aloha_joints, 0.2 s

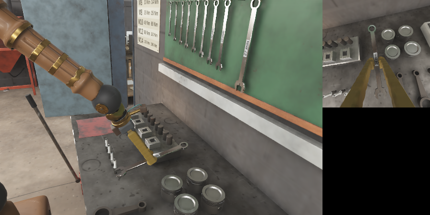R joints 14 -3 135 26 22 146, 617 -97 146, 49 4 -87, -2 -100 -6, 19. Camera 345 -759 689, 39 82 -41, 91 -42 4
[0.247, -0.047, 2.354, 0.453, 0.380, 2.542, 0.13]

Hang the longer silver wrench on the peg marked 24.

[0.299, -0.079, 2.316, 0.723, 0.437, 2.285, 0.00]
